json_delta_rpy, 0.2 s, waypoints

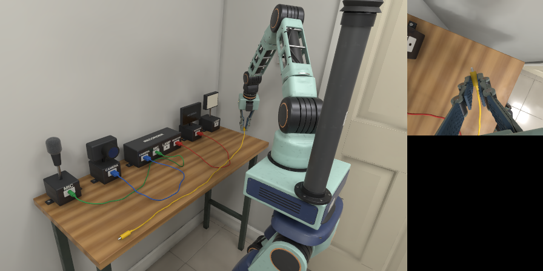R 432 -406 88, 14 -19 -97, -78 -62 1, 12. Base. Camera -203 752 622, 56 -72 -42, -77 -63 4

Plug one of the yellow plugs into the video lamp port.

{"arm": {"position": {"x": 28.6, "y": -3.4, "z": 1.0}, "rotation": {"roll": 0.1, "pitch": -0.5, "yaw": 13.5}, "grip": 0.00}}
